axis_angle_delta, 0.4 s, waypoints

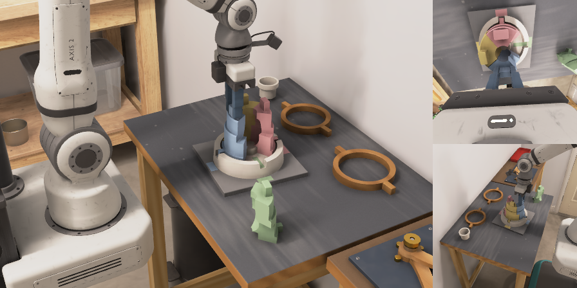R 407 5 149, 0 0 -100, -10 -99 0, 23. Camera -164 -1023 832, 38 74 -55, 89 -46 -1

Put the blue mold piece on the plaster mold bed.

position: 0.0 0.0 -0.1; rotation: -0.94 -0.23 -0.26 0.1; gripper: 3.8
